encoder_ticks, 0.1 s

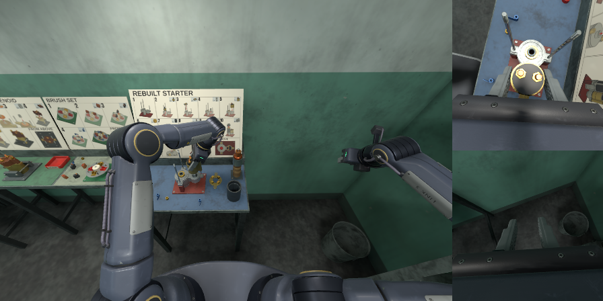R joints 93 42 97 101 101 -59 31, 484 -475 257, 56 -15 -82, -25 -97 0, 33. L joints -14 55 9 70 128 -88 138, 548 161 168, -8 52 -85, 99 15 0, 49. Torso joints 535. Base. Head 0 45. Camera 55 -2 749, 71 0 -71, 0 -100 0
3101,2529,3152,3202,3199,1382,2397,33,1893,2672,2154,2848,3507,1046,3623,49,535,0,0,2048,2049,2560

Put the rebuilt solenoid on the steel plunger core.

3101,2529,3153,3203,3199,1382,2397,33,1898,2689,2151,2854,3502,1067,3636,39,535,0,0,2048,2049,2560
